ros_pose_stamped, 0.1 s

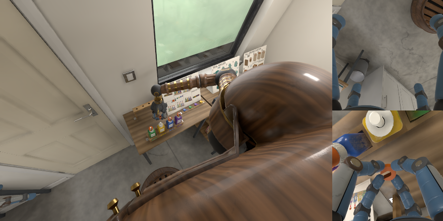R 532 -285 916, -13 4 -99, 98 17 -12, 26, tips 0 -22 178, 23 0 178, 0 24 177, -22 0 177. L 366 515 1193, 0 0 -100, 0 -100 0, 195, tips 0 110 179, 110 0 179, 0 -110 179, -110 0 179. Base. Head -35 55. Camera 94 -40 1732, 47 -33 -82, -57 -82 0
right_pose: {position: {x: 0.5320, y: -0.2850, z: 0.9165}, orientation: {x: -0.643, y: -0.763, z: 0.027, w: 0.060}}
right_gripper: {position: 0.0258}
right_thumb: {thumb_x: 0.0000, thumb_y: -0.0218, thumb_z: 0.1780}
right_index: {index_x: 0.0228, index_y: -0.0004, index_z: 0.1783}
right_middle: {middle_x: 0.0003, middle_y: 0.0236, middle_z: 0.1775}
right_ring: {ring_x: -0.0223, ring_y: -0.0002, ring_z: 0.1775}
left_pose: {position: {x: 0.3656, y: 0.5152, z: 1.1934}, orientation: {x: 1.000, y: 0.000, z: -0.001, w: 0.001}}
left_gripper: {position: 0.1954}
left_thumb: {thumb_x: 0.0000, thumb_y: 0.1098, thumb_z: 0.1788}
left_index: {index_x: 0.1098, index_y: 0.0000, index_z: 0.1788}
left_middle: {middle_x: 0.0000, middle_y: -0.1098, middle_z: 0.1788}
left_ring: {ring_x: -0.1098, ring_y: 0.0000, ring_z: 0.1788}
base: {forward: 0.0000, left: 0.0000, turn_left: 0.000}
head: {pan: -0.607, tilt: 0.963}

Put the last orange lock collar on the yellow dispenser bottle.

right_pose: {position: {x: 0.5268, y: -0.2819, z: 0.9441}, orientation: {x: -0.767, y: -0.639, z: 0.020, w: 0.046}}
right_gripper: {position: 0.0112}
right_thumb: {thumb_x: 0.0000, thumb_y: -0.0156, thumb_z: 0.1745}
right_index: {index_x: 0.0118, index_y: -0.0004, index_z: 0.1730}
right_middle: {middle_x: 0.0004, middle_y: 0.0142, middle_z: 0.1731}
right_ring: {ring_x: -0.0130, ring_y: -0.0001, ring_z: 0.1729}
left_pose: {position: {x: 0.3657, y: 0.5149, z: 1.1935}, orientation: {x: 1.000, y: 0.000, z: 0.000, w: 0.001}}
base: {forward: 0.0001, left: 0.0000, turn_left: 0.000}
